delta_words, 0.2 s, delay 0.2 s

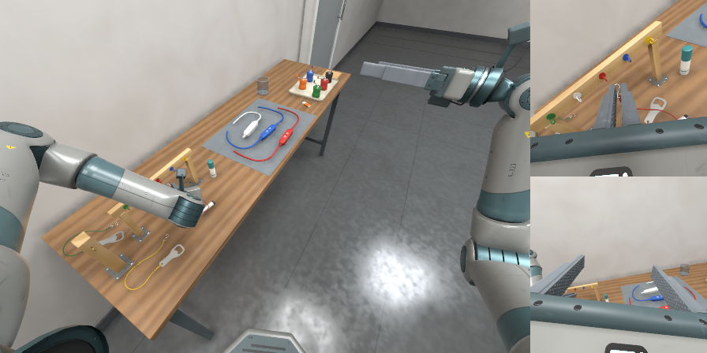R 248 204 501, -80 7 60, 59 28 75, 128. L -331 593 471, -53 50 69, 85 24 47, 9. Base. Camera 757, 0 75 66, 100 0 0

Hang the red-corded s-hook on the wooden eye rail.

R right 0 tipaway 0 L left 12 up 11 away 12 close 5 B500500500
